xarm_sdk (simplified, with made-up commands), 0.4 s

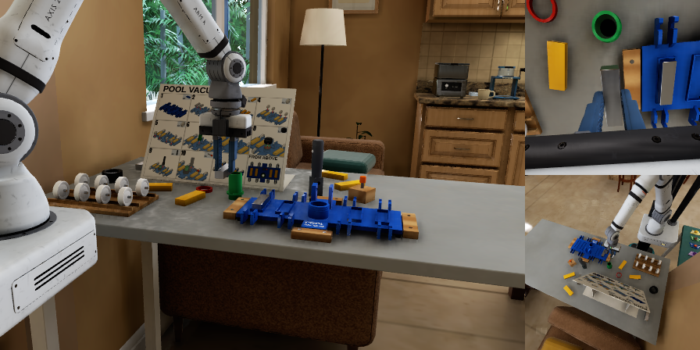R 446 -274 923, 0 1 -100, -6 -100 -1, 22. Base. Camera -575 -564 1169, 95 19 -24, 20 -98 2
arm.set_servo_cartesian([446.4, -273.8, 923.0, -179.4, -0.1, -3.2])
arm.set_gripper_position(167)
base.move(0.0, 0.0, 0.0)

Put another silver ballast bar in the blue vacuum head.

arm.set_servo_cartesian([429.5, -373.9, 906.2, -179.7, 0.0, -3.2])
arm.set_gripper_position(74)
